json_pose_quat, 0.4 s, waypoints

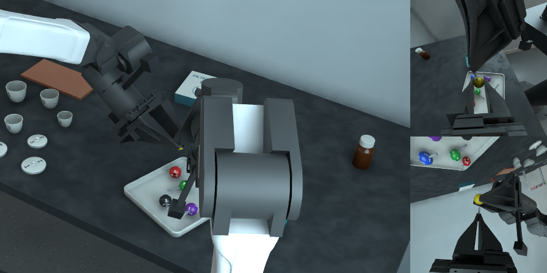R 469 -101 162, 85 43 -30, -28 86 42, 3. L 474 -81 131, -16 -80 -58, -97 25 -7, 22. Camera -386 -380 852, 76 22 -61, 34 -94 8
{"right": {"position": [0.469, -0.101, 0.162], "rotation": [0.531, -0.002, 0.805, 0.264], "gripper": 0.003}, "left": {"position": [0.474, -0.081, 0.131], "rotation": [0.339, 0.532, -0.713, 0.305], "gripper": 0.022}}

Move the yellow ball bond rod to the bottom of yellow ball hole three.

{"right": {"position": [0.469, -0.100, 0.155], "rotation": [0.526, -0.003, 0.810, 0.259], "gripper": 0.000}, "left": {"gripper": 0.017}}
